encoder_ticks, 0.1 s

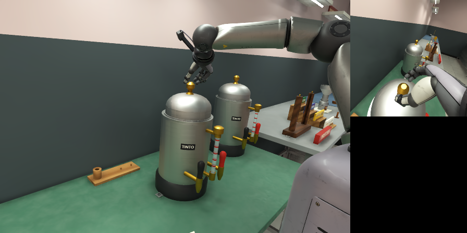R joints 147 17 43 81 97 76 -43, 612 -131 425, 58 14 -80, 20 -98 -2, 44, tips 12 11 105, 20 67 105, 5 68 105, -8 34 55. Torso joints 697. Base. Camera -14 345 525, 80 -53 -29, -53 -84 7
3723,2247,2536,2973,3150,2908,1562,44,12,11,105,20,67,105,5,68,105,-8,34,55,697,0,0,2048

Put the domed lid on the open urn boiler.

3757,2248,2556,2942,3177,2949,1511,44,13,10,105,20,67,106,5,68,105,-8,33,55,697,0,0,2048
